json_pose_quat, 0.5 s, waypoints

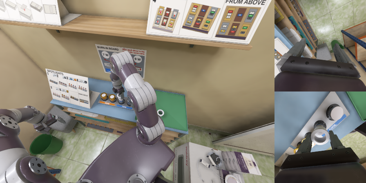R 459 -267 123, -1 0 -100, -100 3 1, 59. L 536 229 129, 0 0 -100, 0 100 0, 94. Base. Head -42 53. Camera -1 -50 819, 45 -41 -80, -67 -74 0
{"right": {"position": [0.459, -0.267, 0.123], "rotation": [0.003, 0.696, -0.718, -0.003], "gripper": 0.059}, "left": {"position": [0.536, 0.229, 0.129], "rotation": [0.001, 0.000, -1.000, -0.001], "gripper": 0.094}, "base": [0.000, 0.000, 0.000], "head": [-0.738, 0.921]}

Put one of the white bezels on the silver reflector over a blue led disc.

{"right": {"position": [0.459, -0.268, 0.112], "rotation": [-0.001, 0.700, -0.714, -0.003], "gripper": 0.051}, "left": {"rotation": [0.000, 0.000, -1.000, 0.000]}, "head": [-0.735, 0.920]}
